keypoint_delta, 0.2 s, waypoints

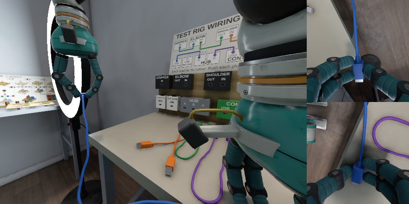R 123 152 91, 14 99 8, 17 -11 98, 14, tips 0 -17 146, 12 14 146, -12 14 147. L -188 17 275, -4 99 10, -91 1 -42, 10, tips 0 14 145, 12 -14 146, -12 -12 146. Base. Head 23 9. Camera 171, 0 16 99, 100 0 0

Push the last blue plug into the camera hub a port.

R502502504499499500497501491t500501500i500499500m500500500 L500500500509501504491501496t500481491i500516493m500515493 B500500500 E500500
